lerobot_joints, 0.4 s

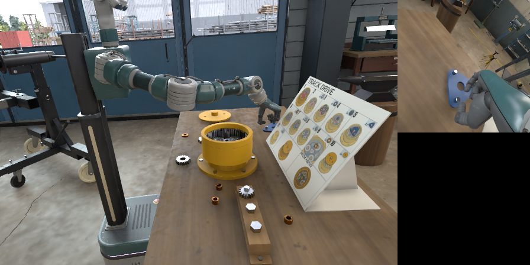R joints 74 39 -79 69 64 -52 24, 714 -196 33, -1 0 -100, 98 19 -1, 14, tips 17 27 106, 18 68 107, 6 44 74, -10 40 66, -22 39 59. Torso joints 629. Base. Camera 294 -1157 453, 10 91 -40, 99 -13 -6
{"j1.pos": 73.8, "j2.pos": 39.5, "j3.pos": -78.9, "j4.pos": 69.4, "j5.pos": 64.4, "j6.pos": -52.0, "j7.pos": 23.5, "grip.pos": 14, "thumb_x.pos": 17.1, "thumb_y.pos": 27.1, "thumb_z.pos": 105.8, "index_x.pos": 17.6, "index_y.pos": 67.7, "index_z.pos": 106.9, "middle_x.pos": 5.9, "middle_y.pos": 43.8, "middle_z.pos": 73.8, "ring_x.pos": -9.9, "ring_y.pos": 40.1, "ring_z.pos": 65.8, "little_x.pos": -21.5, "little_y.pos": 39.0, "little_z.pos": 59.4, "t1.pos": 629.3, "forward.pos": 0.0, "left.pos": 0.0, "turn_left.pos": 0.0}

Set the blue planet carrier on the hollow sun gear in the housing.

{"j1.pos": 71.0, "j2.pos": 38.7, "j3.pos": -79.1, "j4.pos": 68.3, "j5.pos": 62.7, "j6.pos": -49.2, "j7.pos": 23.9, "grip.pos": 17, "thumb_x.pos": 17.1, "thumb_y.pos": 25.1, "thumb_z.pos": 106.8, "index_x.pos": 17.6, "index_y.pos": 68.7, "index_z.pos": 107.9, "middle_x.pos": 5.9, "middle_y.pos": 43.8, "middle_z.pos": 74.6, "ring_x.pos": -9.9, "ring_y.pos": 40.1, "ring_z.pos": 66.8, "little_x.pos": -21.3, "little_y.pos": 39.0, "little_z.pos": 58.9, "t1.pos": 629.3, "forward.pos": 0.0, "left.pos": 0.0, "turn_left.pos": 0.0}
